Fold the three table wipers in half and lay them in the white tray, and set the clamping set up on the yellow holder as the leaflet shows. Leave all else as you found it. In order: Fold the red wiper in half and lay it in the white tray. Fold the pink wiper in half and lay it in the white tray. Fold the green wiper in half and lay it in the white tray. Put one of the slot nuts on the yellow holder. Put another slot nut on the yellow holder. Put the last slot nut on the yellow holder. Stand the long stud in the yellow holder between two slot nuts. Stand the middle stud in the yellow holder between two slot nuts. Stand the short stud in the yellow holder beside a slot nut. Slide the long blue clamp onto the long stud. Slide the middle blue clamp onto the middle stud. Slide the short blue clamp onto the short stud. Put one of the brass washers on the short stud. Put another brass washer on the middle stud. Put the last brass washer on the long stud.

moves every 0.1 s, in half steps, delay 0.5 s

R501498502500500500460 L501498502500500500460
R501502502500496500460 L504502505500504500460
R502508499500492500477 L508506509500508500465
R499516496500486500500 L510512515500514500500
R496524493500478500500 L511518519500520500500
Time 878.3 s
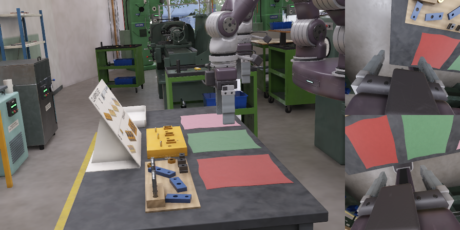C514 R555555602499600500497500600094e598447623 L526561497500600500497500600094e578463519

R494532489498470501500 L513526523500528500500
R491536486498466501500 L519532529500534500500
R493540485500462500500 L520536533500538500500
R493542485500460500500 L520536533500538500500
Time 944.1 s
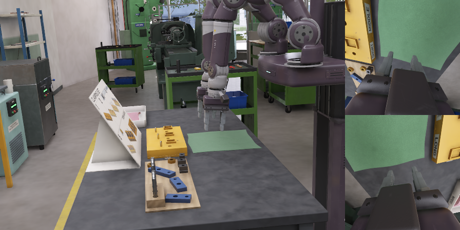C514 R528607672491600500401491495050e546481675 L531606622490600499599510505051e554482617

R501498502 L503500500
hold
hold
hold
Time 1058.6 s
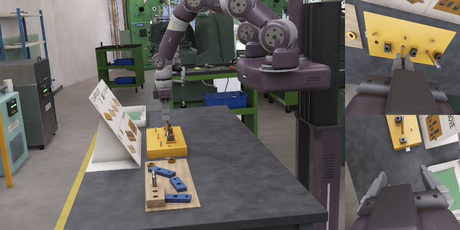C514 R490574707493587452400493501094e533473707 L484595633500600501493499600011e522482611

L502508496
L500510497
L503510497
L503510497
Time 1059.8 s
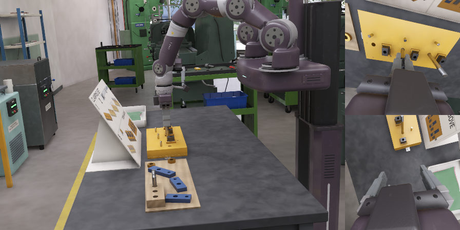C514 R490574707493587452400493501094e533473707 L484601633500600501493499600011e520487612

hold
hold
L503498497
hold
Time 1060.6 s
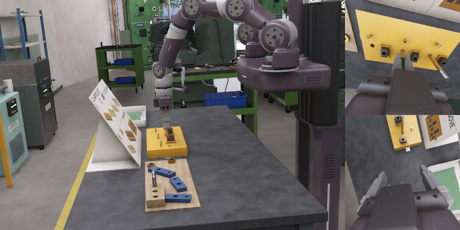C514 R490575707494587452400493501094e533473707 L484603633500600501494499600011e520488613

hold
hold
hold
L502486499
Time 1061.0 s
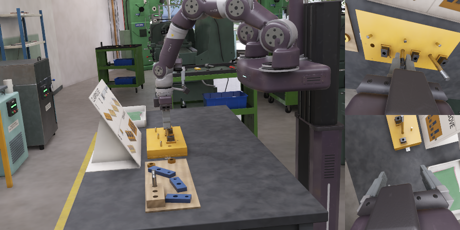C514 R490574707493587452400493501094e533473707 L484603633500600501494499600024e520488613

L502472499
L503456497
L503446495
L501440476
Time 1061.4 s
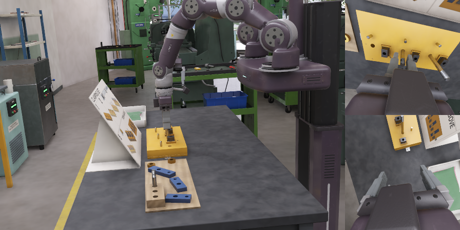C514 R490574707493587452400493501094e533473707 L484603633500600501494499600024e520488613

L497442453
L497460430
L495482416
L493496410
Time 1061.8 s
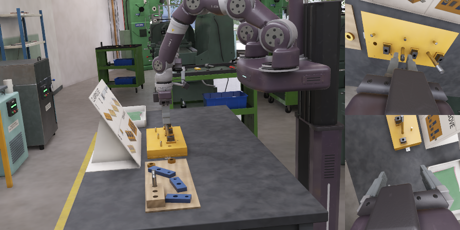C514 R490574707493587452400493501094e533473707 L484596632499600501494499600024e521484612

L494502409
L496504410
L496506410
L494506409
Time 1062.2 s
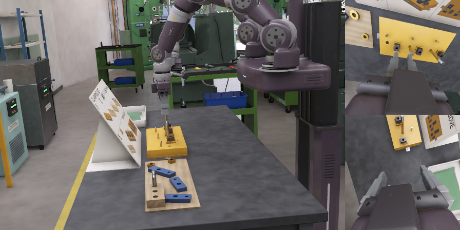C514 R490574707493587452400493501094e533473707 L483586622499600501494499600024e524475605

L494506409
L494506409
L494506409
L494506409
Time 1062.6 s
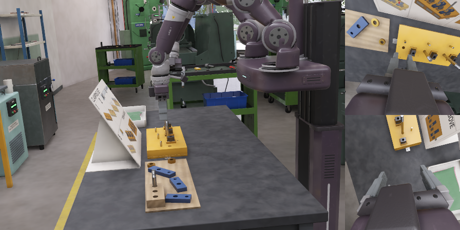C514 R490574707493587452400493501094e533473707 L482587603500600501494499600024e522473594

L494504409
L494504409
L494506409
L496506410
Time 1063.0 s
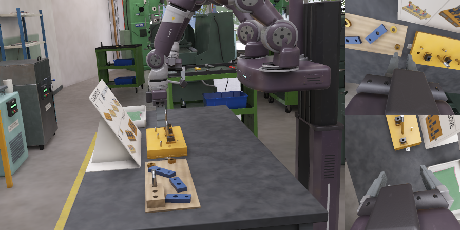C514 R490574707493587452400493501094e533473707 L480588584500600501494499600024e520473583

L493506410
L496506410
L494506409497500500500
L493506410
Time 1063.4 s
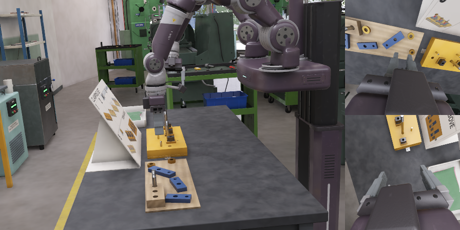C514 R490574707493587452400493501094e533473707 L479589566500600501494499600024e519475571

L493506410
L493508410
L494514414
L498524432
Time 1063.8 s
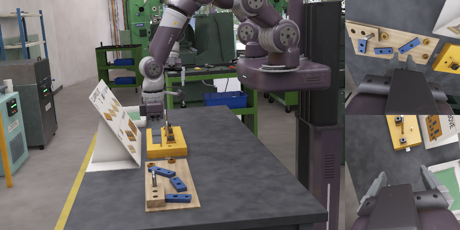C514 R490574707493587452400493501094e533473707 L478590547500600501493499600024e519478560

L499532452
L500534474
L500528490
L500516500
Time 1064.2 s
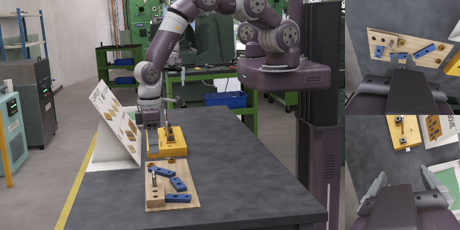C514 R490574707493588452400493501094e533473707 L476592528500600501494499600024e519483549

hold
hold
hold
hold
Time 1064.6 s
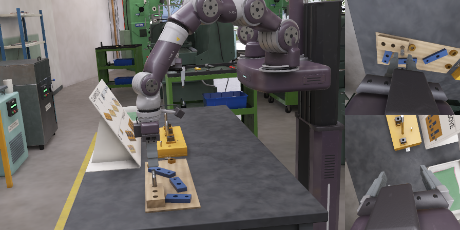C514 R490574707493588452400493501094e533473707 L475599519500600500494500600024e519491543

hold
hold
L501498502
hold
hold
L503498500
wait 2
L503502500
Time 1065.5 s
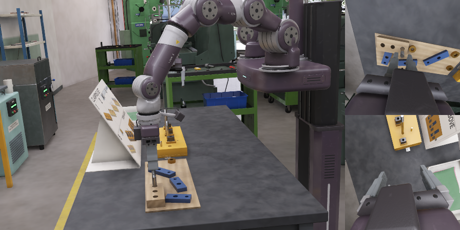C514 R490574707493588452400493501094e533473707 L475600520500600500494500600024e518493543

L503506500
L502512499
L502516499
L502522499
L500524500
L503522500
L503518500
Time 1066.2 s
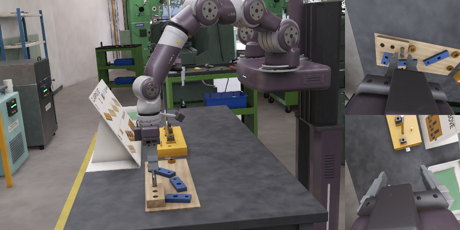C514 R490574707493588452400493501094e533473707 L475601520500600500494500600024e518493543

L503514500
L501510502
hold
hold
